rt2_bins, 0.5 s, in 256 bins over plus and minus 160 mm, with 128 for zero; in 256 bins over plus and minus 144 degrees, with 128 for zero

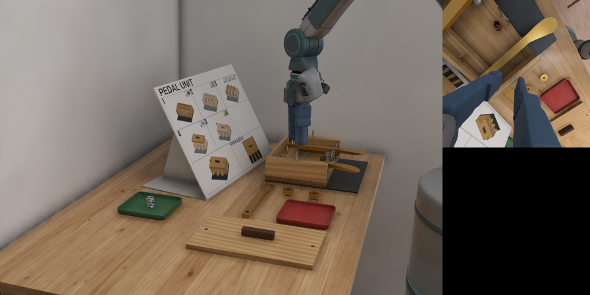R 301 485 122, -6 -4 -100, -80 -59 7, 28. Base. Camera -1160 123 561, 89 35 -30, 38 -93 2

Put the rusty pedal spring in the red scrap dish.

0 200 106 111 130 125 103 175 128 128 128
